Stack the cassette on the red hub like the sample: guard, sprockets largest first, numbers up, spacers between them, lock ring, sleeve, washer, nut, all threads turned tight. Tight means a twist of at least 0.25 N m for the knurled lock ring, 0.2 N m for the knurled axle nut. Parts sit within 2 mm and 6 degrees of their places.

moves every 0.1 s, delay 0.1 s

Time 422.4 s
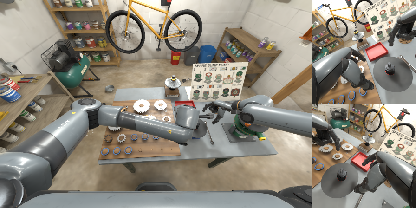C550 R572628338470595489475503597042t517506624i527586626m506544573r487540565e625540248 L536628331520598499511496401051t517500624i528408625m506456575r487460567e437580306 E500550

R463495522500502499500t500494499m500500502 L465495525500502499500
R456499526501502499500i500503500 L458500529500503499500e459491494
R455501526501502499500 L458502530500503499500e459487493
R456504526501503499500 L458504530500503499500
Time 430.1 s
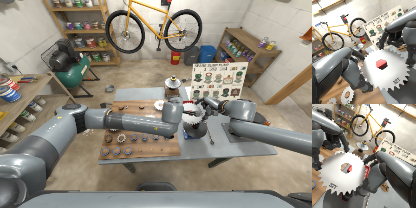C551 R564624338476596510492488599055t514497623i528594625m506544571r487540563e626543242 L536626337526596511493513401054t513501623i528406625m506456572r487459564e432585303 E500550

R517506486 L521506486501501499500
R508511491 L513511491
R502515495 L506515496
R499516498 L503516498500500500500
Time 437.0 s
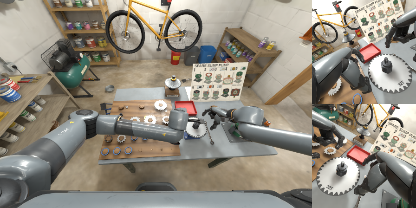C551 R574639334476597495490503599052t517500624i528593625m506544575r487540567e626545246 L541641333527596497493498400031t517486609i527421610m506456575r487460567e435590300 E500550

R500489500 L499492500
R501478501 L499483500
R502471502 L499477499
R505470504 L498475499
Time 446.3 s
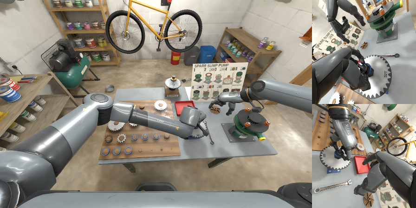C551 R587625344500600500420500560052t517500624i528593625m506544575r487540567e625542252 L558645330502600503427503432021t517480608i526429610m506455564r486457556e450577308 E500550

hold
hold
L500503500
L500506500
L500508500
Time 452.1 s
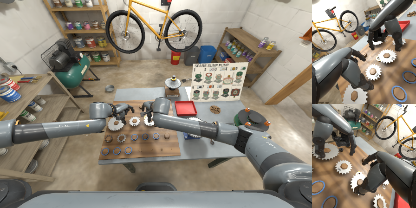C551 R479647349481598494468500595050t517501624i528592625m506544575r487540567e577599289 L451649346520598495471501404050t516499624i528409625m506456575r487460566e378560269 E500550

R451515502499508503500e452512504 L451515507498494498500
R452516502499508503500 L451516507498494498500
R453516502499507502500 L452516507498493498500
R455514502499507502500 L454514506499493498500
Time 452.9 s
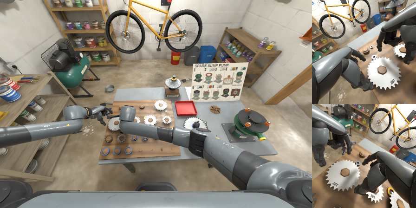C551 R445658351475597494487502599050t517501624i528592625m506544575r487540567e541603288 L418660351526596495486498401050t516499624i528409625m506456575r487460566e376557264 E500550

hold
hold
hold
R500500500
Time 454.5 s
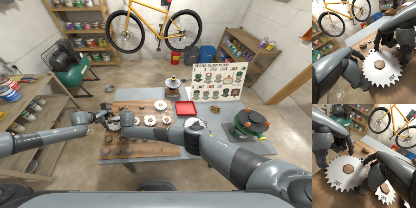C551 R442669351475597496488501599051t515500624i528592625m506544575r487540567e537600290 L419671350525597495487498401051t515500624i528409625m506456575r487460566e378568264 E500550

R497498500e498494504 L505498499t502498500i500503500m500500499
R497496500t503503501i500498500m500500498r500500498e499494505 L504497500m500500498r500500498
R498493499500501501500m500500497r500500497e501495505 L504494500m500500497
R498490499i500499500 L504491499i500502500m500500497r500500498
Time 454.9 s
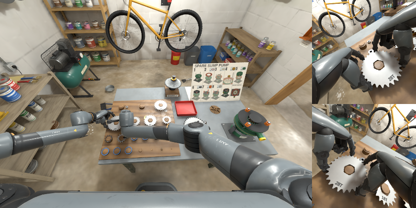C551 R442668351475597496488501599053t514498623i528591625m506544574r487540565e537598292 L420670350525597495487498401051t514500623i528409625m506456573r487460565e377568264 E500550

R498488499m500500498r500500498 L504489499t504499501i500501501
R498486499m500500498 L503487499
R498489499t505504501 L504489499i500501500m500500501
R498494500 L503494500t504497501i500502500
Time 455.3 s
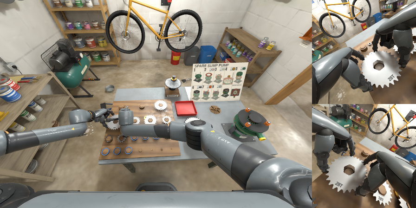C551 R442664351474597496488501599053t514498623i528592625m506544571r487540564e539597293 L420665350525597495487498401052t514501624i528408625m506456572r487460564e376564263 E500550

Lm500501500
Lm500500499r500500499
Li500503500
R499493499 L504494499
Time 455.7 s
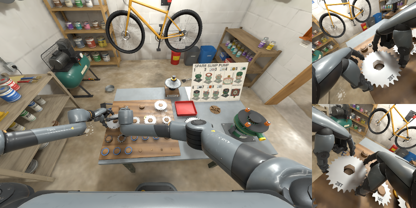C551 R442664351474597496488501599053t514498623i528592625m506544571r487540563e539597294 L420665350525597495487498401052t515501624i528408625m506456571r487460563e376564263 E500550

R500484499 L505485499
R506479498 L510479498
R514477497 L519478497
R524479496501500500500e530497507 L529480496501500500500
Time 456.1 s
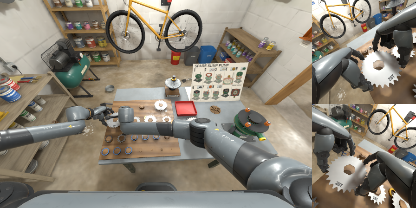C551 R445656350474597497488500599053t514498623i528592625m506544571r487540563e545596296 L423658350525597495487498401052t515501624i528409625m506456571r487460563e375559263 E500550

R533482495e538498505 L538482495502500500500
R538485494501501500500e542499501 L543484494
R540485493501501500500e542499498 L545484494501500499500
R540485494501501500500e541497496 L545485494502500499500
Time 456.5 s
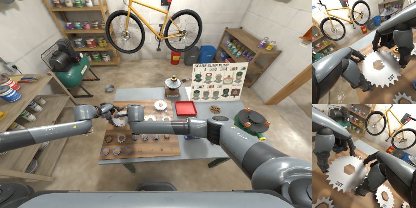C551 R461649348474597499488498599053t514498623i528592625m506544571r487540563e563595296 L439651347525597497487500401052t515501624i528409625m506456571r487460563e375561262 E500550

R539485494e540495494 L545485494e505509509
R539485494501500500500e539493492 L545485494e506508512
R539485494501500500500e539492490 L545485494502501500500e507511513
R540485494501501500500i499498500e538490489 L545484494e509513514
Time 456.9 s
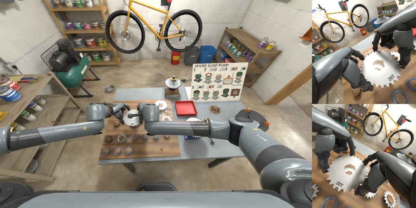C551 R479643346474597501489496599053t514498623i528592625m506544571r487540563e581592293 L457645345525597499487503401052t515501624i528409625m506456571r487460563e378565267 E500550

R540485494501501500500e537488487 L545484493502500499500e510514516
R539485493e536486485 L545485493
R539485493501501500500e536485483 L545485493501500499500
R540485494e535483481 L545484493502501500500
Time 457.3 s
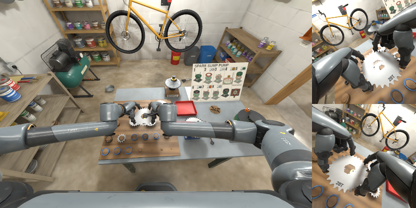C551 R497637343474597503490494599053t514498623i528592625m506544571r487540563e597586286 L475638343525597501487505401052t514501624i528409625m506456571r487460563e383571274 E500550

R540485494501500500500e534480479 L546484493
R540484494501500500500e532477477 L545485493501500499500
R540485494501501500500e530475475 L545485493501500499500
R539486494501501500500e528473474 L545485493502500500500
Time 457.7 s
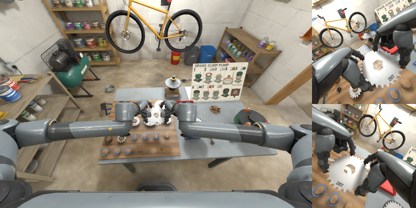C551 R515631341475597505490492599053t514498623i528592625m506544571r487540563e612576275 L493632340525597503486507401052t514501624i528409625m506456571r487460563e392577283 E500550

R540487494501501501500e526471471 L545487492
R540488494501500501500e523468470 L545489492501501499500
R541490494502500500500e520465469 L546490493502501499500
R542492493 L547492493
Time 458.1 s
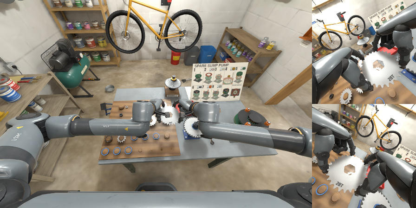C551 R533626338474596507490490599053t514498623i528592625m506544571r487540563e622562262 L511627338525597505485509401052t514501624i528409625m506456571r487460563e406582293 E500550

R542494493501501500500 L546494492502500500500
R542496493 L546497492e542509516
R541498494501501500500 L546498492e543506515
R540499494502501501500 L545498493501501499500e542505511
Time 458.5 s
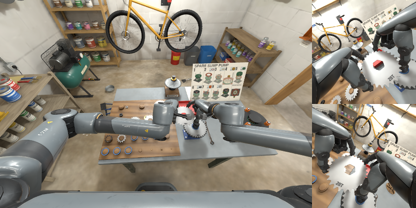C551 R552625336475596509490488599053t514498623i528592625m506544571r487540563e626546249 L530626335525597506485510402052t514501624i528409625m506456571r487460563e423586300 E500550

R538498494 L543499493502501499500e541504508
R532500495501500500500 L537501493e535503505
R523505496 L527505494e526503502
R513510497 L517509496
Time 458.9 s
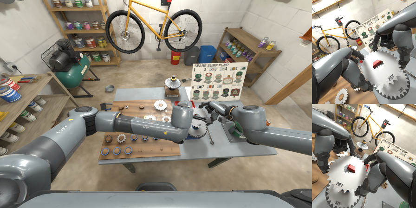C550 R566626334475596511490486599054t514497623i528591625m506544571r487540563e625537243 L545627333525596508485512402052t514501624i528409625m506456571r487460563e437588302 E500550

R505513498 L509513498
R500515499 L505516498
R498516499 L503516499
R498516499 L502516499
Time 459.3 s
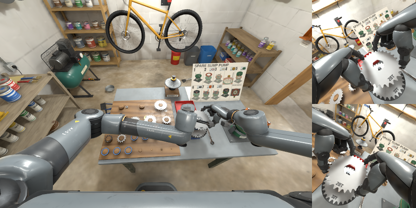C551 R569632333474596511490486599054t514497623i528592625m506544571r487540563e626541243 L547633333525596508485512402052t514501624i528409625m506456571r487460563e440590301 E500550

R498516499 L502516498
R497512499 L502512498
R497505499
hold
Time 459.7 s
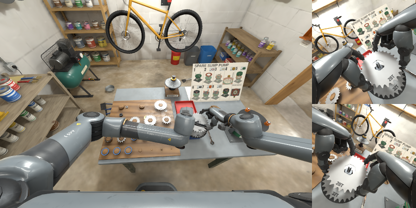C551 R569637333474596511491486599053t514498623i528592625m506544571r487540563e627546243 L547638333525596508485512402052t514501624i528409625m506456571r487460563e440592299 E500550

hold
R497504497501501500500 L501504496501500500500
R496508494502501500500 L501509494502500500500e501501499
R497508495 L501508495
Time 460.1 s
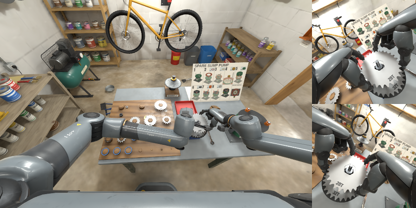C551 R568639332475596512491485598053t514498623i528592625m506544571r487540563e627548242 L547641332525596509484513402052t514501624i528409625m506456571r487460563e440593299 E500550

R497505498 L502504498
R497503500 L502503499
R497502501 L502502500
R497501501 L502501501
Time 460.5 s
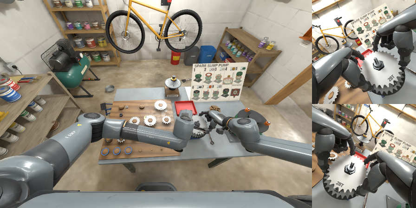C551 R568641332475596513491485598053t514498623i528592625m506544571r487540563e627550242 L547642331525596510484514402052t514501624i528409625m506456571r487460563e440593299 E500550

R498500502 L502500502
R498499503 L502500502
L502500501
R497500502497500500500 L502500500498500500500
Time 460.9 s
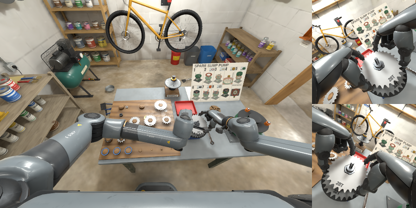C550 R568641333475596513491485598054t514498623i528592625m506544571r487540563e627551243 L547643333525596510484514402052t514502624i528410625m506456571r487460563e440593299 E500550

R497501502494500500500 L502501501495500500500
R497501502493500500500 L502502501492500499500
R498501502493501500500 L502502501492500499500
R498502501492501500500 L501503500492500500500
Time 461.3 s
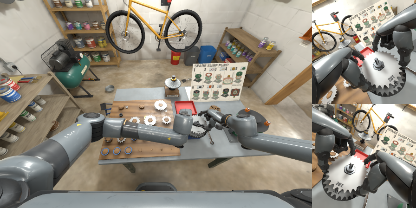C550 R568642333474597503491495599054t514497623i528591625m506544571r487540563e626548247 L547644333525597500484504401052t514502624i528410625m506456571r487460563e440593299 E500550

R498502500492500500500 L502503499492500500500
R497502500494500500500 L502503499494500500500
R497503499 L502502498497500500500
R497502499499500500500 L502501498
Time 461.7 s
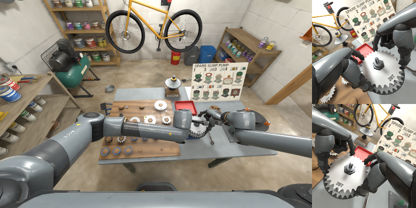C551 R568644333474596495491503600054t514497623i528591625m506544571r487540563e626547250 L547645332525597492484496401052t515502624i528409625m506456571r487460563e440593299 E500550

hold
hold
hold
R497502500 L502502499
R498504500 L501505499
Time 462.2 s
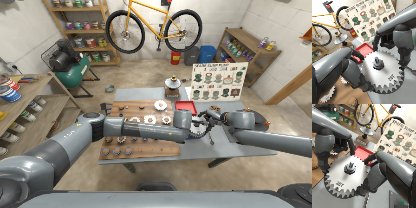C551 R568644333474596494491503600054t514498623i528591625m506544571r487540563e626547251 L547645332525597492484496401052t515502624i528409625m506456571r487460563e440593299 E500550

R499503500
R500501500 L500500499
R500499500 L499499499
R501499500 L498500500
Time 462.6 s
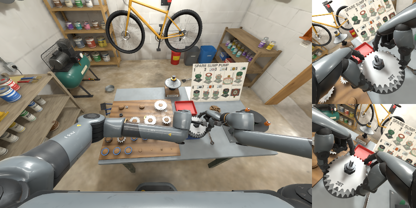C551 R569646333474596494491504600052t515499624i528591625m506544571r487540563e626548251 L546647332525596492484496401052t515501624i528409625m506456571r487460563e440593299 E500550

R502499501 L497500500
R503499501t502503500 L496499500
R505498501t500503500 L494498501t500498500e494496503
R508496501i500499500 L492496502
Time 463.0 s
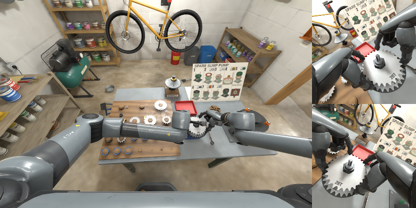C551 R570645333474596494491503600050t517501624i528590625m506544571r487540563e626547250 L545646332525596492484496401049t518499624i527410625m506456571r487460563e438593299 E500550

R507489501t499500500i500501500m500500504r500500503 L492489502
R504483501 L495483501499500500500t499501499i500498500m500500504r500500504
R502487500 L497487500
Lm500500503r500500503
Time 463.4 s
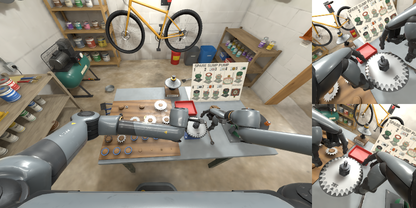C551 R573640333474596495491503600049t517501624i528591625m506544574r487540566e626542249 L543641333525596491484495401049t517498624i527410625m506456573r487460565e435591300 E500550

hold
R500500500
R500498500 L500499500t500497499i500502498
R499487500 L500490500t500493493i499508490
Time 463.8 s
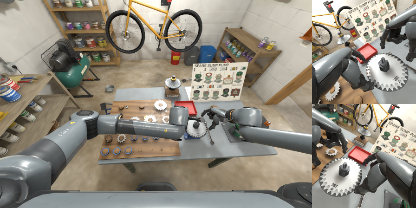C551 R573640333474596494491503600050t516501624i528591625m506544575r487540566e625542248 L542641333525596491484495401050t517499623i528409625m506456575r487460567e435591300 E500550

R500476501 L500481500t501488485i500512485
R502469502 L499475500t501487494i500508499m500500499r500500499
R506470504 L496474499t500501499i500499499m500501500r500500499e496489506
R518479513501496499500 L487479497501501501500t500500496i500501496m500500501r500499500e488489504
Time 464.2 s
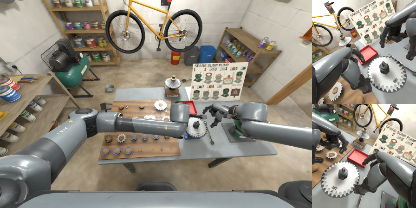C551 R573629334474596494491503600050t516501624i528591625m506544575r487540566e625534245 L542632333525596491484495401030t518485614i527420617m506456575r487460566e435587302 E500550

R529490521501490497500 L477487495501502502500t500496499i500507496m500500499r500500499e478492500
R526497520502486496500 L468498494501503502500t500502498i500499498m500499500r500500501e469496495
R517498514503483496500 L462508494501504503500t500499500i500500499e464498490
R509498507504482495500 L462519493502506505500t500492498i499507497m500500498r500500499e466499488
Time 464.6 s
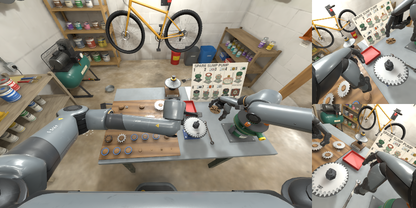C551 R584625341479598494475501597050t516501624i528591625m506544575r487540566e624534248 L531629331522597492481497402030t517486613i527422613m506456574r487460566e421585300 E500550

R503498502504482495500 L467526492503508506500t500500497i500500497m500500501r500500501e472499488
R503500501503482495500 L470531492503508506500t500498499i500502499m500501500r500500499e477501488
R503499502503482495500 L473534494503508506500t500504497i501495498m500500501r500500501e480501488
R502500502503482495500 L474536494502508506500i500497500
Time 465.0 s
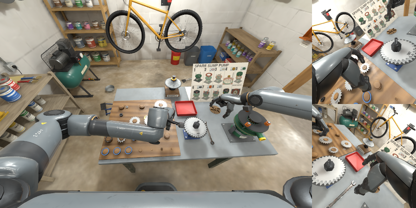C550 R586625343488599495450499587050t516501624i528591625m506544575r487540566e624535251 L516640328513599495470499405027t517484610i527424610m506456575r487460566e411585295 E500550

R502500502503482495500 L474535495502508506500t500502499
R501500501503482496500 L475533495503507506500
R501499500503483496500 L476530495503506505500t500501500
R501499500503486496500 L481526495502506504500e491501492
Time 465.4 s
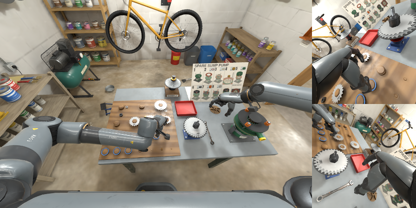C551 R587625344496600498429499570050t516501624i528591625m506544575r487540566e624536253 L505656325504600498459500409030t517485609i527421610m506456575r487460567e404587289 E500550

R500500500502490497500 L486519496501504503500e494499496
R501500501501495498500e499498504 L492510498501502502500
hold
hold
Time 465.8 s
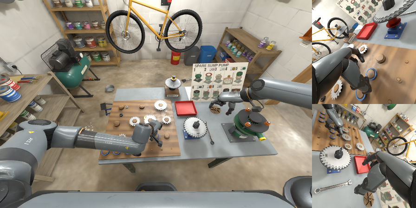C551 R588625344500600500420500560050t516501624i528591625m506544575r487540566e624536255 L499663324500600500454500411031t517486608i527421610m506456575r487460567e402587288 E500550

hold
hold
hold
L500507500
L500515501
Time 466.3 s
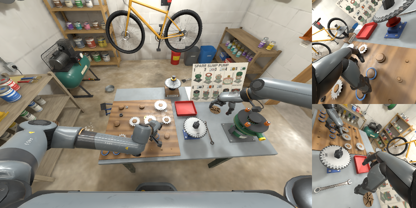C551 R588625344500600500420500561050t516501624i528591625m506544575r487540566e624536255 L499663324500600500455500411031t517486608i527421610m506456575r487460567e403587288 E500550

L500517501
L500515500
L500511499
L500508500
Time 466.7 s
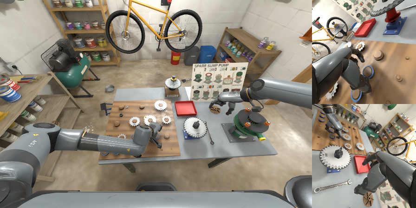C551 R588625344500600500420500561050t516501624i528591625m506544575r487540566e624536255 L500670324500600500455500411031t517486608i527421610m506456575r487460567e404591286 E500550

L500508500
L500508500
hold
L500501500
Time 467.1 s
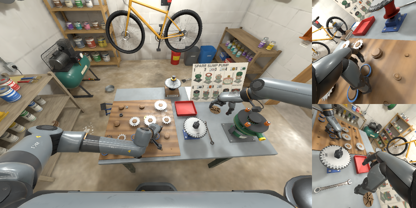C551 R588625344500600500420500561050t516501624i528591625m506544575r487540566e624536255 L499673325500600500455500411031t517486608i527421610m506456575r487460567e405592286 E500550

hold
hold
Lt500495499i500505499
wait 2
Lt500496500i500505500
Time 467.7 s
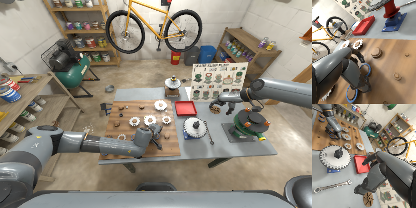C551 R588625344500600500420500561050t516501624i528591625m506544575r487540566e624536255 L500673325500600500455500411025t517482608i526426609m506456575r487460567e405592286 E500550

Lt500501500i499505500
Lt500502500i499505500
L500500500t500500499i500501499
Lt501495499i500502498m500500499r500500498
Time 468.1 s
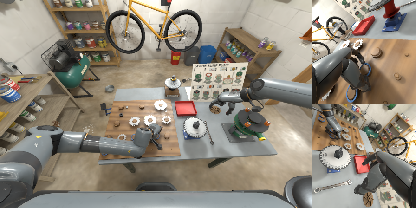C551 R588625344500600500420500561050t516501624i528591625m506544575r487540566e624536255 L500673325500600500455500411024t517483608i526430610m506456575r487460567e405592286 E500550

Lt501492499i500504498m500500497r500500497
Lt500495500i500503499
Lm500500497r500500497
Lt500497499m500500497r500500497
